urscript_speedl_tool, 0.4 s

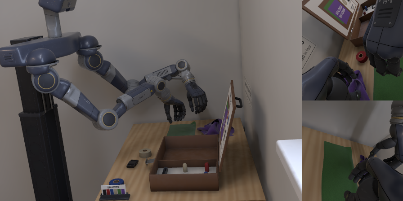R 49 598 1871, 0 100 0, 66 0 75, 26, tips 15 26 124, 21 67 125, 4 68 125, -12 68 122, -28 70 109. L 161 577 1921, -1 100 0, -43 0 90, 26, tips 15 -26 124, 21 -68 125, 4 -67 125, -13 -68 121, -28 -70 110. Base. Camera 696, -3 25 97, 99 10 0

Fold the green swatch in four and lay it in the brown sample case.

speedl(in_tool([0.094, 0.037, -0.014, 0.00, 0.00, -0.71]), a=5) # right
rq_move(184) # right
set_thumb([0.000, 0.000, 0.000]) # right
set_index([0.000, 0.000, 0.000]) # right
set_middle([0.000, 0.000, 0.000]) # right
set_ring([0.000, 0.000, 0.000]) # right
set_little([0.000, 0.000, 0.000]) # right
speedl(in_tool([0.078, 0.004, 0.027, 0.01, 0.01, 0.92]), a=5) # left
rq_move(184) # left
set_thumb([0.000, 0.000, 0.000]) # left
set_index([0.000, 0.000, 0.000]) # left
set_middle([0.000, 0.000, 0.000]) # left
set_ring([0.000, 0.000, 0.000]) # left
set_little([0.000, 0.000, 0.000]) # left
set_base([0.000, 0.000, 0.000])
